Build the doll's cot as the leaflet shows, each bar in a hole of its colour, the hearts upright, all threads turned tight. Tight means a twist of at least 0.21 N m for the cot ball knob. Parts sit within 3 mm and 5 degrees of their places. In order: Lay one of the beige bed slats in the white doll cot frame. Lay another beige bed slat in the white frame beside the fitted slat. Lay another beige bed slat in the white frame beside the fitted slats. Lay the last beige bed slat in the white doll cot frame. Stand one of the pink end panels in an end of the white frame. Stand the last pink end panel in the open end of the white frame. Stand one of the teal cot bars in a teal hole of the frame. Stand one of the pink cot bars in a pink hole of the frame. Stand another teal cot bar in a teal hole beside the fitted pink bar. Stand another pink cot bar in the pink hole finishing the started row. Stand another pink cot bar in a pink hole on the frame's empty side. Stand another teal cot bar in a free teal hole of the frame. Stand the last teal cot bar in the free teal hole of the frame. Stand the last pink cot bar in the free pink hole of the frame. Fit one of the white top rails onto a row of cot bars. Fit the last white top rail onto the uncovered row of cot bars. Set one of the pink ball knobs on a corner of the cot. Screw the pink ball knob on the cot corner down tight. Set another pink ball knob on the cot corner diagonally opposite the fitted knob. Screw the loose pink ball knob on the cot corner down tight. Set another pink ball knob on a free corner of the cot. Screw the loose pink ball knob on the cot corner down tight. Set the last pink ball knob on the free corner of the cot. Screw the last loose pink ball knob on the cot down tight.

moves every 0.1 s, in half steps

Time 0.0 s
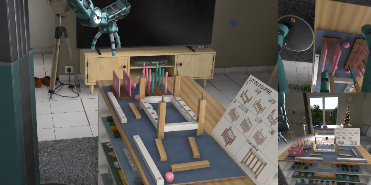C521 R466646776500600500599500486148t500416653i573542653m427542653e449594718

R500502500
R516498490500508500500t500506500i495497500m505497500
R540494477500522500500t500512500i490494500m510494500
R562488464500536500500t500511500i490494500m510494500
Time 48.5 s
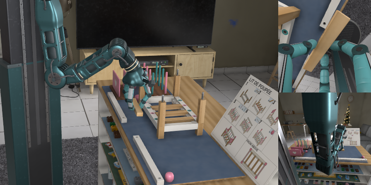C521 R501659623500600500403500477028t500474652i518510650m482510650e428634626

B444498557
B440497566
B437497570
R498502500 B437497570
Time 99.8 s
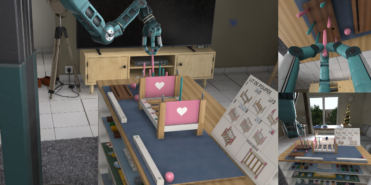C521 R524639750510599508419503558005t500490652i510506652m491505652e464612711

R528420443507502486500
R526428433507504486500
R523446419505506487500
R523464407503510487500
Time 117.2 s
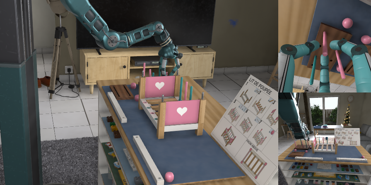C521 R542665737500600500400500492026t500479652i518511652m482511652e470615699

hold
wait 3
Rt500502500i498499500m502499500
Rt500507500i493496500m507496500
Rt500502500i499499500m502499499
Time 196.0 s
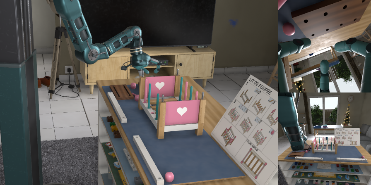C521 R524667737553577537533442574044t500463644i525514637m477513637e449629688

R498522502531544520500t500511490i497498499m503498499
R485538499529544529500t500508494i497498499
R477546497526544533500t500506499
R474548493522546534500i499500500
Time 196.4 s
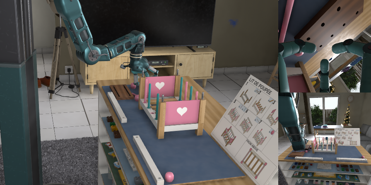C521 R521674737549579536563439548034t500473636i521512636m479512637e450629687

R474544491519546533500t500495502i497498498m504498498
R481532490517548531500t500502500i499500500m501500500
R493518487515548532500
R501508484513548532500
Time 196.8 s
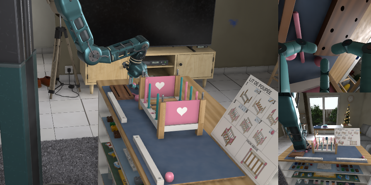C521 R517681734540587529589456509030t500475637i520512636m480511636e452628685

R504506483513550530500
R504506483511550530500
R503506485508550529500
R503506485508552527500
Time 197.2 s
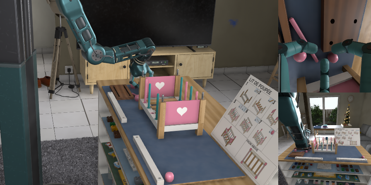C521 R517682730530593522593477470030t500476637i520512636m480512636e456627684

R502508483506554525500
R502508483504554526500
R503506485503554524500
R505506485501554522500
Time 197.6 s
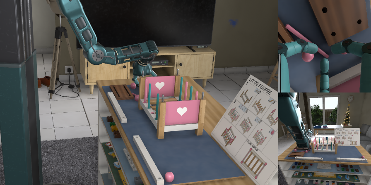C521 R517683727520597515575494435030t500476637i520512636m480512636e458627682

R502508483499554523500
R503506485498556521500
R503506485498556519500
R503506485496556517500
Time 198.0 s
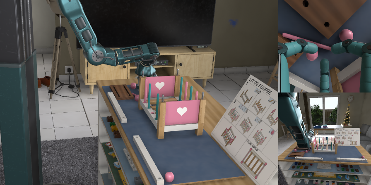C521 R518684723510599508547502412030t500476637i520512636m480512636e458627681

R502508483493556516500
R503512485493548514500
R502520489494534510500
R501522494497520505500
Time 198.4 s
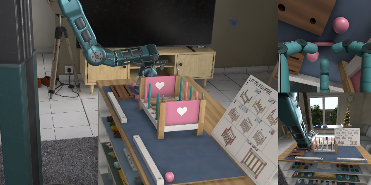C521 R518686720501600501513501401030t500476637i520512636m480512636e458627680

R500516498498510502500
hold
hold
hold
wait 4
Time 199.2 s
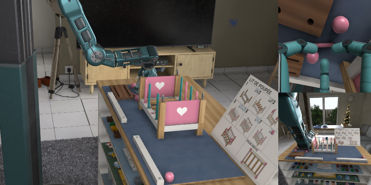C521 R518688720500600500509500400030t500476637i520512636m480512636e457627680

R502514498500496500500
R501526496500492500500
R502528498
R502526500
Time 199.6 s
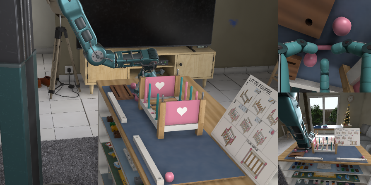C521 R518692719500600500513500401030t500476637i520512636m480512636e458627680

R502524500
R500520500
R500516500
R500514500
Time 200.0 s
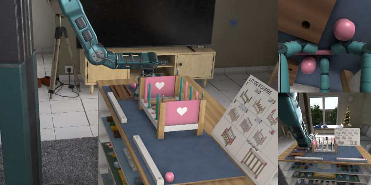C521 R518695719500600500512500401030t500476637i520512636m480512636e459627680

R500510500
hold
hold
R500504502t500505500i495497500m505497500
R499504504t500511500i491495500m509495500
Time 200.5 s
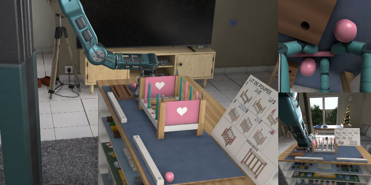C521 R518697719500600500513500401028t500477637i519511636m481511636e459626680

R499504504t500501499i498499499m502499499
R498504502t500503498i496497497m505497497
R498504502t500503498i495497497m505497497
Ri495497498
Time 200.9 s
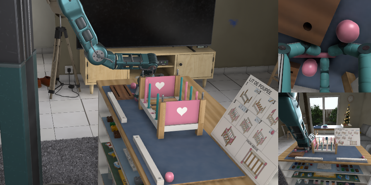C521 R517697720500600500513500401015t500484635i513508634m487508635e459627681

hold
Rt500502499m504498498
Ri496498498
Rm505497498
hold
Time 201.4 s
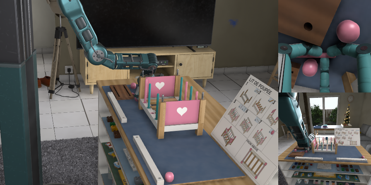C521 R517697720500600500513500401012t500486635i512507635m487507635e459627681

hold
R500500500
R500496500
R500492500
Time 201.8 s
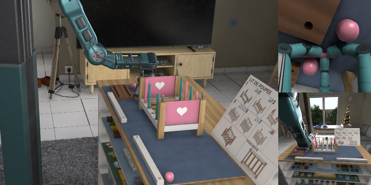C521 R517696720500600500513500401012t500486635i512507635m487507636e459627681

R500488500
R500486500
R500484500
R500484500
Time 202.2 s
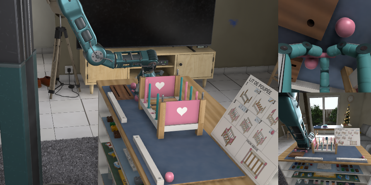C521 R517692720500600500512500401012t500486635i512507635m487507636e458627680

R502486500
R502486500
R500486500
R500492500
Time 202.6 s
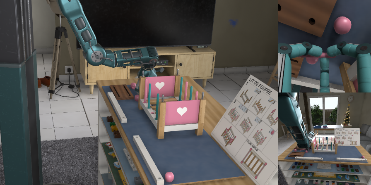C521 R517689720500600500513500401012t500486635i512507635m487507636e458627680

hold
hold
R501470494502496489500
R499438486504494479500
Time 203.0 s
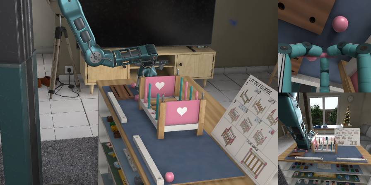C521 R518684719505600501514500401012t500486635i512507635m487507636e456628680

R498416480506492472500
R499404476505490468500
R498400474505488466500
R499400476505488466500
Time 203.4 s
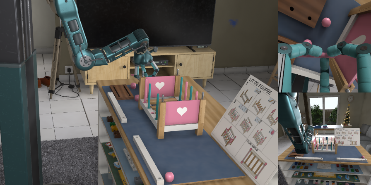C521 R518663714529595507522501402012t500486635i512507635m487507636e447631675

R501400475503488467500
R501400475503490467500
R499400476503490467500
R499402476501490465500
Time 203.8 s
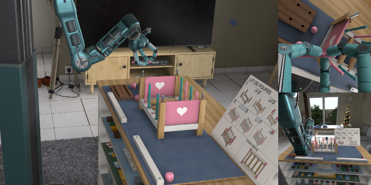C521 R518642710549586512529497404012t500486635i512507635m487507636e443632673

R501402475501490465500
R504408471499490466500
R514444444490492463500
R527484416482492463500
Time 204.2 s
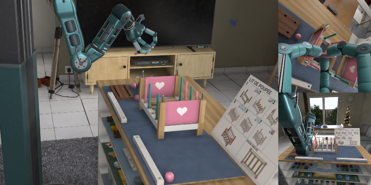C521 R521623699572568514534483407012t500486635i512507635m487507636e444632671

R525506400478492464500
R518512396476492464500
R508514396472490463500
R498514396467490462500
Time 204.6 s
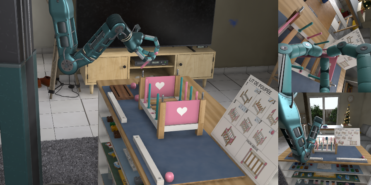C521 R524624679585551509533461414012t500486635i512507635m487507636e433634667

R484514397463490463500
R475518405461488463500
R487548431461488461500
R505580458463490461500
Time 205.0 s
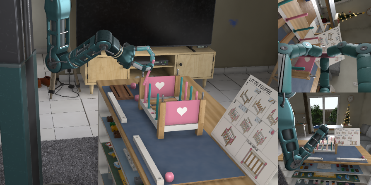C521 R522631659597524507523428434012t500486635i512507635m487507636e420634671

R514600472464492459500
R516602480467494460500
R510580488476498475500
R505548493488500490500
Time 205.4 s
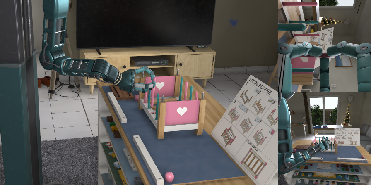C521 R524648655600502509506413451012t500486635i512507635m487507636e412633677

R502532498495500497500
R502528500
R500518500
R500508500500502500500
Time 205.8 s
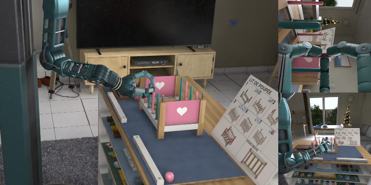C521 R524652654600501509505412452012t500486635i512507635m487507636e412633677

hold
R500502500500500500500
R500502500
R502506502
R502510502
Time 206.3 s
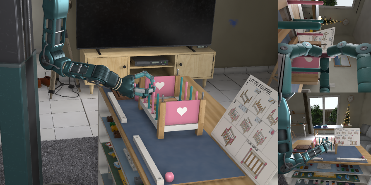C521 R525652655600501508505412452012t500486635i512507635m487507636e412633677

R500510502
R500508500
R500506500
hold
